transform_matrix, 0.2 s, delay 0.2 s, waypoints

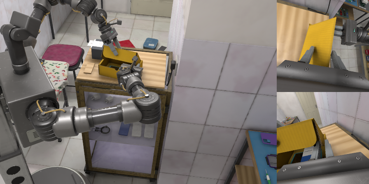R 623 35 1088, 70 66 -28, 68 -73 -2, 14. L 560 136 1139, 28 -52 -81, -73 -66 18, 58. Base. Camera -20 -1013 1970, 40 63 -66, 86 -50 5
right matrix: 0.216 0.685 0.696 0.623 0.179 -0.729 0.661 0.035 0.960 -0.018 -0.280 1.088; gripper: 0.014
left matrix: 0.630 -0.726 0.277 0.560 -0.536 -0.664 -0.521 0.136 0.562 0.180 -0.807 1.139; gripper: 0.058
base: 0.000 0.000 0.000

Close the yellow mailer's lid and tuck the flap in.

right matrix: 0.217 0.686 0.695 0.599 0.178 -0.727 0.663 -0.008 0.960 -0.020 -0.280 1.089
left matrix: 0.612 -0.731 0.303 0.557 -0.559 -0.670 -0.488 0.135 0.559 0.129 -0.819 1.134; gripper: 0.056
base: 0.000 0.000 0.001
